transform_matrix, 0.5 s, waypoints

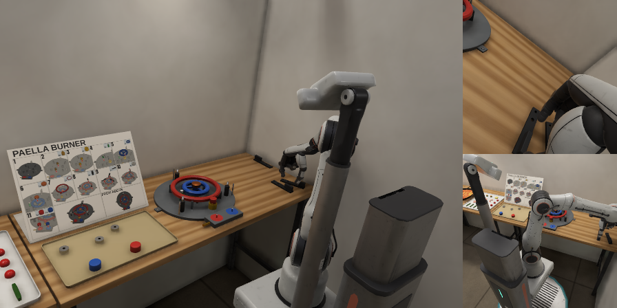R 489 -335 71, 0 1 -100, 99 12 0, 38, tips 22 25 177, 22 107 178, 8 62 106, -14 57 94, -30 56 84. Base. Camera -480 796 760, 72 -57 -39, -58 -81 12
matrix: -0.122 0.993 0.004 0.489 0.993 0.122 0.005 -0.335 0.005 0.004 -1.000 0.071; gripper: 0.038; thumb: 0.022 0.025 0.177; index: 0.022 0.107 0.178; middle: 0.008 0.062 0.106; ring: -0.014 0.057 0.094; little: -0.030 0.056 0.084
base: 0.000 0.000 0.000

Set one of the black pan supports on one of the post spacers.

matrix: -0.122 0.993 0.004 0.488 0.993 0.122 0.006 -0.336 0.006 0.004 -1.000 0.032; gripper: 0.021; thumb: 0.022 0.039 0.177; index: 0.022 0.095 0.178; middle: 0.008 0.062 0.105
